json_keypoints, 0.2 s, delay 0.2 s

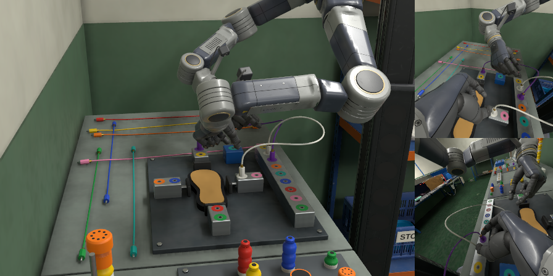R 266 210 143, -78 -13 -61, -15 99 -3, 11, tips 15 29 124, 16 65 126, 7 43 69, -10 40 63, -22 39 56. L 318 371 148, -44 -43 -79, -73 69 3, 11, tips 15 -28 124, 15 -65 126, 7 -44 70, -10 -41 62, -22 -39 56. Base. Camera 228 1432 593, 13 -92 -38, -99 -13 0
{"right": {"points": [360.0, 226.0, 215.8, 268.1, 194.9, 143.5, 263.6, 225.1, 142.7], "thumb": [14.8, 28.8, 124.1], "index": [15.5, 65.5, 125.7], "middle": [6.6, 43.2, 68.8], "ring": [-10.1, 40.3, 63.2], "little": [-21.7, 39.5, 56.0]}, "left": {"points": [370.5, 423.2, 242.9, 306.9, 382.2, 148.5, 329.7, 360.8, 147.7], "thumb": [15.1, -28.3, 123.9], "index": [15.2, -65.2, 125.6], "middle": [6.5, -43.9, 69.6], "ring": [-10.2, -40.8, 61.7], "little": [-22.0, -39.5, 56.1]}, "base": [0.0, 0.0, 0.000]}

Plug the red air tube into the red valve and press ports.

{"right": {"points": [353.7, 193.6, 250.0, 270.0, 184.3, 163.1, 272.7, 214.9, 162.6], "thumb": [14.8, 28.9, 124.1], "index": [15.5, 65.3, 125.6], "middle": [6.6, 43.2, 71.7], "ring": [-10.1, 40.6, 65.8], "little": [-21.7, 39.5, 59.2]}, "left": {"points": [371.2, 414.4, 270.2, 320.1, 382.5, 165.2, 343.8, 361.7, 164.8], "thumb": [15.3, -27.6, 124.1], "index": [15.1, -65.1, 125.6], "middle": [6.6, -43.7, 72.8], "ring": [-10.2, -40.8, 65.0], "little": [-21.0, -39.5, 59.4]}}
